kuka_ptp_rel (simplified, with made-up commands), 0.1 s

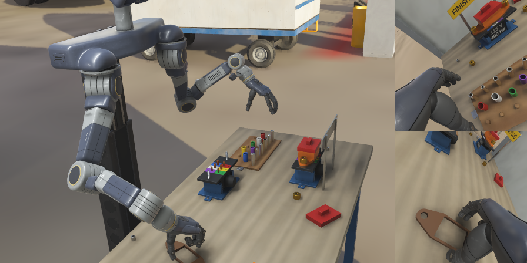R joints 69 43 -57 66 72 -90 -86, 450 -379 882, 0 0 -100, 38 93 0, 70, tips 15 4 124, 24 89 125, 6 90 125, -10 40 66, -21 39 60. L joints 103 35 -64 113 50 -88 -17, 374 424 1008, 0 0 -100, -100 0 0, 96, tips 15 12 123, 21 -106 124, 4 -106 125, -13 -107 122, -28 -104 102. Torso joints 667. Base. Camera 992 -1176 1668, -47 79 -40, 87 48 -7

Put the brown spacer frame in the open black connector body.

R: PTP_REL {A1 -0.13, A2 -0.34, A3 -0.09, A4 -0.36, A5 -0.23, A6 0.44, A7 -0.35}
R: GRIP(70.4)
